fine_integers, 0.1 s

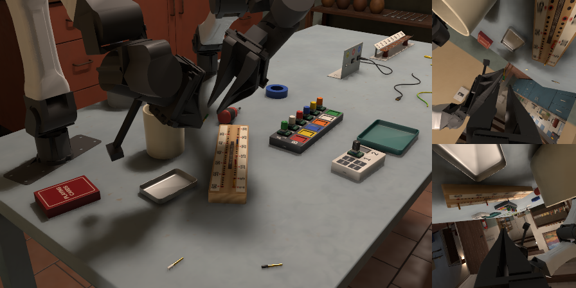R 350 -238 114, 32 83 -46, -89 43 16, 2. L 372 -205 142, -25 -84 -48, 92 -6 -39, 18. Camera 720 -833 441, -43 77 -46, 87 49 0
35012,-23784,11446,-10557,18899,8388,163,37225,-20526,14151,15523,18275,-13075,1751

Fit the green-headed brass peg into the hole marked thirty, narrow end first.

35034,-23809,11436,-10557,18899,8389,0,37216,-20517,13914,15526,18303,-13080,1251
